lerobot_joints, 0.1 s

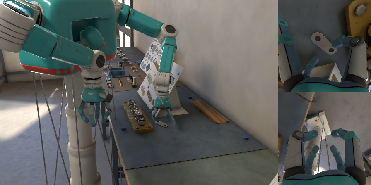R joints 73 64 -98 133 68 -67 -116, 294 -239 201, -1 0 -100, -90 -43 1, 44, tips 0 -29 123, 29 0 123, 0 29 123, -29 0 123. L joints 60 40 -102 94 -117 54 -37, 364 203 27, -1 1 -100, -43 -90 0, 44, tips 0 29 111, 95 0 110, 0 -28 111, -95 0 110. Torso joints 668. Base. Camera 813 -889 597, -44 83 -34, 88 47 -1
{"right_j1.pos": 73.2, "right_j2.pos": 63.5, "right_j3.pos": -98.4, "right_j4.pos": 133.5, "right_j5.pos": 68.0, "right_j6.pos": -66.5, "right_j7.pos": -116.2, "right_grip.pos": 35, "right_thumb_x.pos": 0.0, "right_thumb_y.pos": -28.8, "right_thumb_z.pos": 122.9, "right_index_x.pos": 29.0, "right_index_y.pos": 0.0, "right_index_z.pos": 122.7, "right_middle_x.pos": 0.0, "right_middle_y.pos": 29.0, "right_middle_z.pos": 122.9, "right_ring_x.pos": -28.9, "right_ring_y.pos": 0.0, "right_ring_z.pos": 122.7, "left_j1.pos": 59.7, "left_j2.pos": 39.7, "left_j3.pos": -102.0, "left_j4.pos": 93.7, "left_j5.pos": -117.3, "left_j6.pos": 53.7, "left_j7.pos": -37.4, "left_grip.pos": 35, "left_thumb_x.pos": 0.0, "left_thumb_y.pos": 29.1, "left_thumb_z.pos": 110.9, "left_index_x.pos": 95.1, "left_index_y.pos": 0.0, "left_index_z.pos": 109.6, "left_middle_x.pos": 0.0, "left_middle_y.pos": -28.1, "left_middle_z.pos": 110.9, "left_ring_x.pos": -95.1, "left_ring_y.pos": 0.0, "left_ring_z.pos": 109.6, "t1.pos": 667.9, "forward.pos": 0.0, "left.pos": 0.0, "turn_left.pos": 0.0}

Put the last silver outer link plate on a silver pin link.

{"right_j1.pos": 73.2, "right_j2.pos": 63.5, "right_j3.pos": -98.4, "right_j4.pos": 133.5, "right_j5.pos": 68.0, "right_j6.pos": -66.5, "right_j7.pos": -116.2, "right_grip.pos": 35, "right_thumb_x.pos": 0.0, "right_thumb_y.pos": -28.9, "right_thumb_z.pos": 122.9, "right_index_x.pos": 28.4, "right_index_y.pos": 0.0, "right_index_z.pos": 122.6, "right_middle_x.pos": 0.0, "right_middle_y.pos": 28.6, "right_middle_z.pos": 122.9, "right_ring_x.pos": -29.0, "right_ring_y.pos": 0.0, "right_ring_z.pos": 122.6, "left_j1.pos": 58.7, "left_j2.pos": 39.0, "left_j3.pos": -102.2, "left_j4.pos": 92.3, "left_j5.pos": -118.3, "left_j6.pos": 52.6, "left_j7.pos": -37.9, "left_grip.pos": 35, "left_thumb_x.pos": 0.0, "left_thumb_y.pos": 29.3, "left_thumb_z.pos": 111.5, "left_index_x.pos": 96.7, "left_index_y.pos": 0.0, "left_index_z.pos": 108.6, "left_middle_x.pos": 0.0, "left_middle_y.pos": -29.2, "left_middle_z.pos": 110.6, "left_ring_x.pos": -96.5, "left_ring_y.pos": 0.0, "left_ring_z.pos": 108.2, "t1.pos": 667.9, "forward.pos": 0.0, "left.pos": 0.0, "turn_left.pos": 0.0}
